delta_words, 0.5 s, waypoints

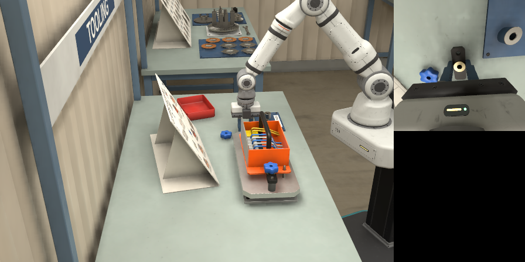R 168 890 1661, 0 100 0, 100 0 2, 30. Camera 905, -1 47 88, 100 3 0

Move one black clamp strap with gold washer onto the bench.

R right 1 open 32
